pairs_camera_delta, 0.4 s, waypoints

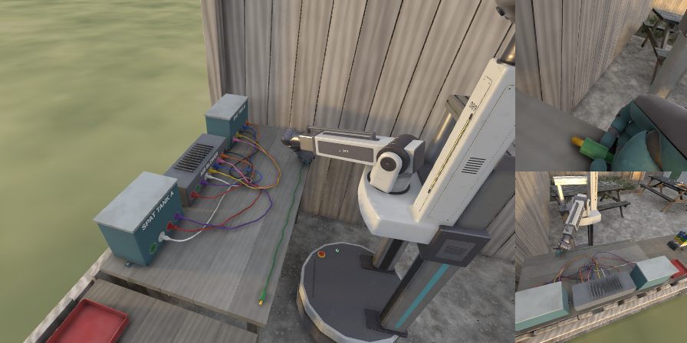R 276 -71 1561, 2 46 89, 96 22 -14, 1, tips 17 32 104, 19 60 104, 6 36 87, -8 32 78, -18 32 70. Base. Camera 902, 2 -78 -62

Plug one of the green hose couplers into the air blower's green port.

position x=-1 y=-3 z=-2 grip=-1 thumb thumb_x=+2 thumb_y=+17 thumb_z=-9 index index_x=+4 index_y=-15 index_z=-10 middle middle_x=+0 middle_y=-3 middle_z=-6 ring ring_x=+0 ring_y=-1 ring_z=-6 little little_x=+2 little_y=-1 little_z=-6 | base forward=+0 left=+0 turn_left=+0.0
